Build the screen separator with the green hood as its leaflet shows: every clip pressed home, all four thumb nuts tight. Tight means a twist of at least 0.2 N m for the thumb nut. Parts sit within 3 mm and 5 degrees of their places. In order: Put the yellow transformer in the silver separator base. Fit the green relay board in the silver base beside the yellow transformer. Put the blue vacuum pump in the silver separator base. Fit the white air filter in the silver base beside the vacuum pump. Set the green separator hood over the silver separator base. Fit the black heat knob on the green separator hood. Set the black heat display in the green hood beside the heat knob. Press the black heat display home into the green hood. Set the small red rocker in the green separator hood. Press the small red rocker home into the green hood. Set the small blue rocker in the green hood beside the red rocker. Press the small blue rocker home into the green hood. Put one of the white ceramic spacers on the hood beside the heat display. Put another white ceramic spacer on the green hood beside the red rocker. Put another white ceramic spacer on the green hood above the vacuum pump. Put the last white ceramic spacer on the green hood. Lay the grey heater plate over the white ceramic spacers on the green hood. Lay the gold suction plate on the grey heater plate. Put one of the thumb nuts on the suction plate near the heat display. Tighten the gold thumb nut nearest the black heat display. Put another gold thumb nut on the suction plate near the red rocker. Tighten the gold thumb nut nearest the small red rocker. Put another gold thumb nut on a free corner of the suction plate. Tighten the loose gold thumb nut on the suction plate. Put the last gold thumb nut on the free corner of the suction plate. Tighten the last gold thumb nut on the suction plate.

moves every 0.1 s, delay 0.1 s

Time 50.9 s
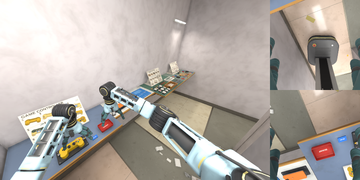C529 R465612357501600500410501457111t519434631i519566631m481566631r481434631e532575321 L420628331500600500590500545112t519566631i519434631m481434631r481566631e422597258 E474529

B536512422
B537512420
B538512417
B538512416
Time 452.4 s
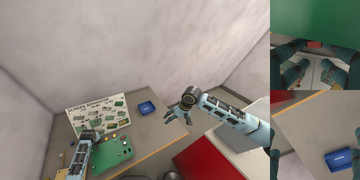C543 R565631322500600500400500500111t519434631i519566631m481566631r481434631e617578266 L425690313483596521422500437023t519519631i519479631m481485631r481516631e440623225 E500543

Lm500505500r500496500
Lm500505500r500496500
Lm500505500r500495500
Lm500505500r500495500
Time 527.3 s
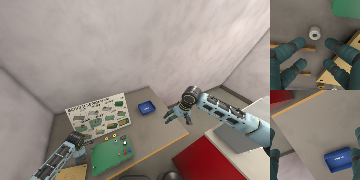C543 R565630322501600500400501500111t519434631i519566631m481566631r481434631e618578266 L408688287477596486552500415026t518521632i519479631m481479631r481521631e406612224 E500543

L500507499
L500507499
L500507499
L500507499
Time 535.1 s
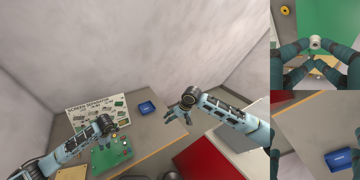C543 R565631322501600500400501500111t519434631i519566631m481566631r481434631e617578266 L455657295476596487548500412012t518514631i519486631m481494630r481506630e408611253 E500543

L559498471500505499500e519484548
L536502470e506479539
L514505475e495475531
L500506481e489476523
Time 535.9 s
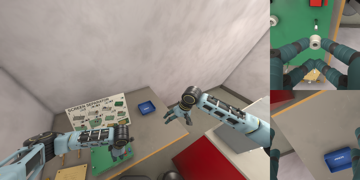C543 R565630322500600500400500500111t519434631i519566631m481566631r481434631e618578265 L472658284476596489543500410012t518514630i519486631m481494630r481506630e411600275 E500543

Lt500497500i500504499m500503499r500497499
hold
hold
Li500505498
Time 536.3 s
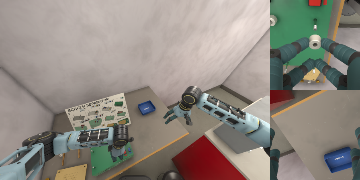C543 R565631322500600500400500500111t519434631i519566631m481566631r481434631e617578266 L472658284476596489543500410013t518514631i519485631m481493630r481506630e411600275 E500543

hold
hold
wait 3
L500502499
L500504499
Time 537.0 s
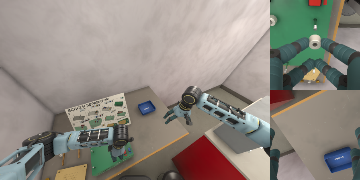C543 R565631322500600500400500500111t519434631i519566631m481566631r481434631e617578266 L472658284476596488543500410013t518514631i519485631m481493630r481506630e411600275 E500543

L500506499
L500507498
L500508498
L500508498
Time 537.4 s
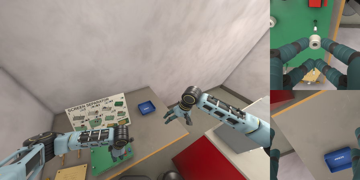C543 R565631322500600500400500500111t519434631i519566631m481566631r481434631e617578266 L472660284476596488543500410013t518514631i519485631m481493630r481506630e411601275 E500543

L500507499
L499507499
L499507499
L499506499
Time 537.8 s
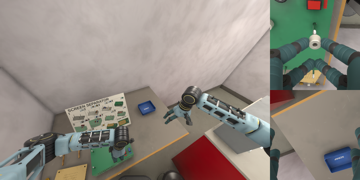C543 R565631322500600500400500500111t519434631i519566631m481566631r481434631e617578266 L472663283476596488543500410013t518514631i519485631m481493630r481506630e412602275 E500543

L499504499
L499503499
L499503499
L499504499
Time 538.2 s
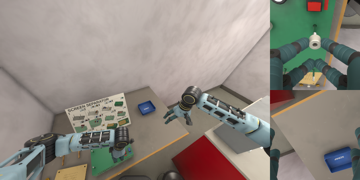C543 R565631322500600500400500500111t519434631i519566631m481566631r481434631e617578266 L472664283476596489543500410013t518514631i519485631m481493630r481506630e412602274 E500543

L500504499
L500504499
L500504499
L499505499
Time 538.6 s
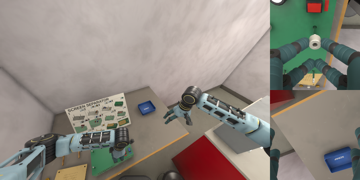C543 R565631322500600500400500500111t519434631i519566631m481566631r481434631e617578266 L472666284476596488543500410013t518514631i519485631m481493630r481506630e412602274 E500543

L499504499
L499503499
hold
hold
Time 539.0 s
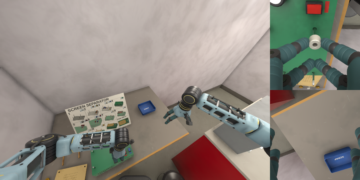C543 R565631322500600500400500500111t519434631i519566631m481566631r481434631e617578266 L472667283476596488543500410013t518514631i519485631m481493630r481506630e412603274 E500543

hold
hold
L499502499
L499504499
L499506499
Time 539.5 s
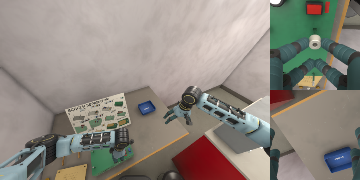C543 R565631322500600500400500500111t519434631i519566631m481566631r481434631e617578266 L472668284476596489543500410013t518514631i519485631m481493630r481506630e412603274 E500543

L499507499
L499507498
L500507498
L500507499
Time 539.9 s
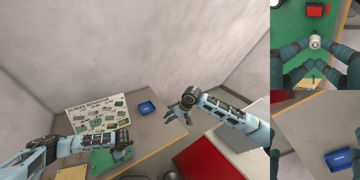C543 R565631322500600500400500500111t519434631i519566631m481566631r481434631e617578266 L472670283476596488543500410013t518514631i519485631m481493630r481506630e413603273 E500543

L500508499
L499508499
L499506499
L499505499e501499502
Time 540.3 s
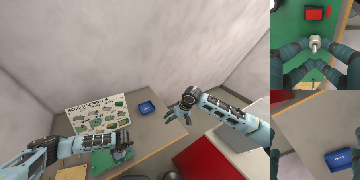C543 R565631322500600500400500500111t519434631i519566631m481566631r481434631e617578266 L472672283476596488543500410013t518514631i519485631m481493630r481506630e413604273 E500543

L500504499
L500503499
L499503499
L499503499
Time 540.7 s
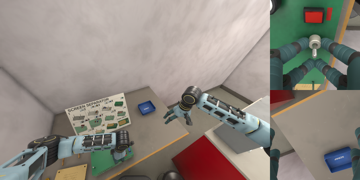C543 R565630322500600500400500500111t519434631i519566631m481566631r481434631e617578266 L472674283476596488543500410013t518514631i519485631m481493630r481506630e413604273 E500543

hold
hold
L499500499t500495498i500507498m500506498r500494498
hold
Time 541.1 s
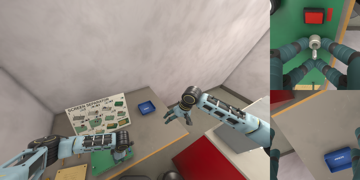C543 R565630322500600500400500500111t519434631i519566631m481566631r481434631e617578266 L472674284476596489543500410013t518514631i519485631m481493630r481506630e413604273 E500543

Li500508498
Lm500506497r500494497
hold
hold
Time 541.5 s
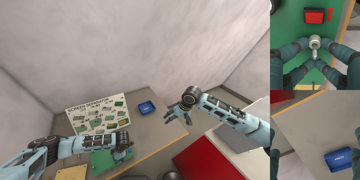C543 R565631322500600500400500500111t519434631i519566631m481566631r481434631e617578266 L472674283476596489543500410012t518514631i519485631m481494630r481506630e413604273 E500543

Lt500497499i500505499m500504499r500496499
Lt500499500i500501500m500501500r500499500
Lt500502500i500498500m500498500r500502500
Lt500504500i500496500m500496500r500504500
Lt500508500i500491500m500489500r500511500
Lt500508500i500490500m500488500r500512500
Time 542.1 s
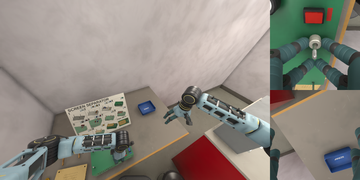C543 R565631322500600500400500500111t519434631i519566631m481566631r481434631e617578266 L472674283476596489543500410017t518517631i519484631m481491631r481509631e413604273 E500543

L500500499t500503500i500491500m500490500r500510500
Li500493500
Lr500503500
hold
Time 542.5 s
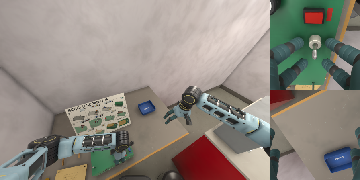C543 R565630322500600500400500500111t519434631i519566631m481566631r481434631e617578266 L472674283476596489543500410031t518522631i519475631m481480631r481519631e413604273 E500543

Li500499500r500499500
Lt500496499i500506499m500506499r500494499
Li500507499
Li500507499
Lt500502501i500502501m500496501r500504501
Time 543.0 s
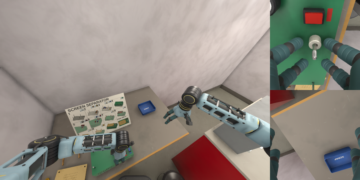C543 R565630322500600500400500500111t519434631i519566631m481566631r481434631e617578266 L472674283476596489543500410026t518519630i519477630m481483630r481517630e413604273 E500543

Li500500501
hold
L499497499
L499493500t501501500
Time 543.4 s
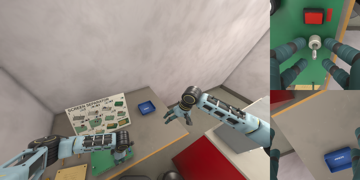C543 R565630322500600500400500500111t519434631i519566631m481566631r481434631e617578266 L472674283476596489543500410025t518520631i519479631m481480631r481520631e413604273 E500543

L499486500
L499479500
L499471499
L499464498
